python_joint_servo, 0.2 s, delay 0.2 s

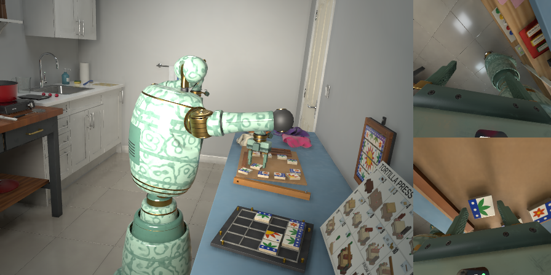R joints 115 40 -111 118 -113 89 16, 445 -160 30, 0 0 -100, 54 -84 0, 66. L joints 119 86 -81 138 160 -134 106, 320 340 166, 0 0 -100, 0 -100 0, 110. Torso joints 248. Base. Camera -489 -1419 569, 44 86 -26, 90 -44 7
right.servo_j([2.000, 0.702, -1.931, 2.051, -1.970, 1.549, 0.283])
right.gripper.move(0.066)
left.servo_j([2.071, 1.494, -1.413, 2.413, 2.801, -2.344, 1.844])
left.gripper.move(0.110)
torso.move(0.248)
base.move(0.000, 0.000, 0.000)

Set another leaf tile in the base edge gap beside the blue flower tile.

right.servo_j([1.993, 0.700, -1.933, 2.049, -1.977, 1.542, 0.286])
